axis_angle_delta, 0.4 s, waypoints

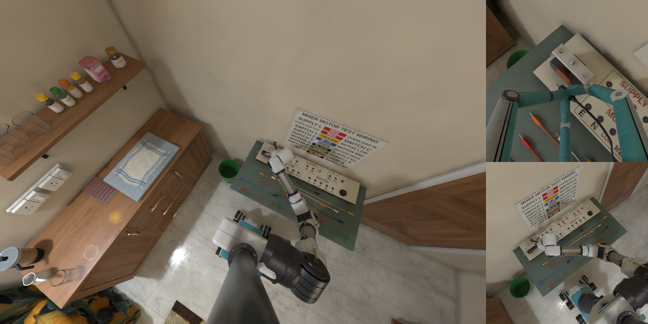R 603 94 932, 37 30 -88, 32 -93 -18, 0, tips 0 -3 195, 8 1 197, -8 2 197. Base. Camera 30 23 1991, 37 20 -91, 46 -89 0

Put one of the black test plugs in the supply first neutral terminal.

position: 5.1 -4.6 2.2; rotation: -0.91 -0.24 0.33 34.6; gripper: 1.5; thumb: 0.0 1.0 -0.4; index: -2.4 -0.9 -1.1; middle: 2.4 -0.9 -1.1
base: 0.0 0.0 0.0
